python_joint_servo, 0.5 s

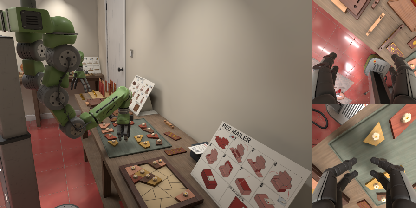R joints 1 -19 32 104 109 160 67, 387 -207 76, 0 -1 -100, 75 66 -1, 31, tips 18 -23 147, 18 24 146, -18 23 147, -18 -23 146. L joints 35 -2 83 32 61 -149 136, 459 463 210, -1 0 -100, 34 -94 0, 126, tips 18 74 147, 18 -74 147, -18 -74 147, -18 74 147. Torso joints 749. Base. Camera -284 -1114 640, 68 67 -30, 71 -70 4
right.servo_j([0.022, -0.333, 0.555, 1.823, 1.902, 2.784, 1.171])
right.gripper.move(0.031)
right.move_thumb(0.018, -0.023, 0.147)
right.move_index(0.018, 0.024, 0.146)
right.move_middle(-0.018, 0.023, 0.147)
right.move_ring(-0.018, -0.023, 0.146)
left.servo_j([0.609, -0.030, 1.441, 0.559, 1.062, -2.600, 2.369])
left.gripper.move(0.126)
left.move_thumb(0.018, 0.074, 0.147)
left.move_index(0.018, -0.074, 0.147)
left.move_middle(-0.018, -0.074, 0.147)
left.move_ring(-0.018, 0.074, 0.147)
torso.move(0.749)
base.move(0.000, 0.000, 0.000)

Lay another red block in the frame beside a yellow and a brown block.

right.servo_j([-0.357, -0.070, 0.232, 1.891, 1.895, 2.810, 1.951])
right.move_middle(-0.018, 0.024, 0.147)
right.move_ring(-0.018, -0.024, 0.146)
left.servo_j([0.610, -0.031, 1.443, 0.559, 1.063, -2.601, 2.369])
